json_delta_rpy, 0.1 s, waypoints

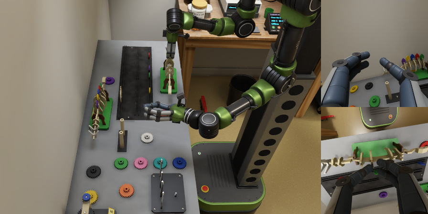R 402 -208 1018, 2 11 -99, 6 99 12, 8, tips 0 -12 145, 12 13 147, -12 13 146. L 526 280 1128, 99 -5 12, -1 -94 -34, 22, tips 0 20 145, 12 -19 147, -12 -19 147. Base. Camera 546 1059 1945, -6 -69 -72, -100 4 5

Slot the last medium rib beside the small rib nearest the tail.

{"right": {"position": {"x": 0.4, "y": 10.0, "z": 6.0}, "rotation": {"roll": -1.4, "pitch": 0.7, "yaw": 0.8}, "grip": 0.07, "thumb": {"thumb_x": 0.0, "thumb_y": -2.1, "thumb_z": 0.1}, "index": {"index_x": 0.0, "index_y": 0.2, "index_z": 0.0}, "middle": {"middle_x": 0.0, "middle_y": -0.4, "middle_z": -0.5}}, "left": {"position": {"x": -0.1, "y": 0.3, "z": -0.2}, "thumb": {"thumb_x": 0.0, "thumb_y": 0.1, "thumb_z": 0.0}, "index": {"index_x": 0.0, "index_y": 0.1, "index_z": 0.0}, "middle": {"middle_x": 0.0, "middle_y": 0.9, "middle_z": 0.3}}, "base": {"forward": 0.0, "left": -0.2, "turn_left": 0.0}}
